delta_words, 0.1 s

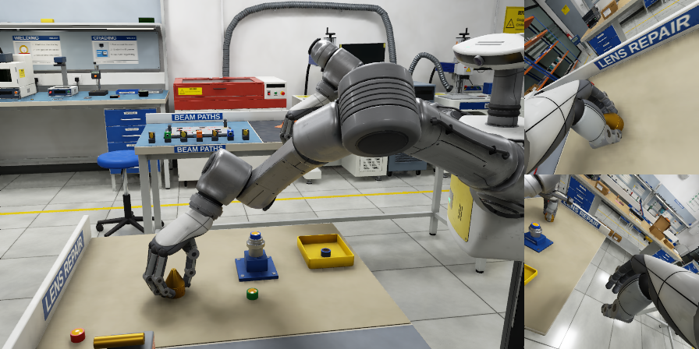R 105 270 1182, 0 100 0, -100 0 -6, 30, tips 15 28 134, 25 74 135, 7 74 135, -11 75 131. L -168 441 778, 0 100 0, 82 0 57, 30, tips 15 -28 134, 25 -73 135, 7 -76 135, -11 -69 131. Camera 1282, 0 28 96, 100 0 0

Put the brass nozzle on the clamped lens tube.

R right 0 open 1t500500500r500500500 L up 3 close 16t502478493i499512497m499509498r500500500
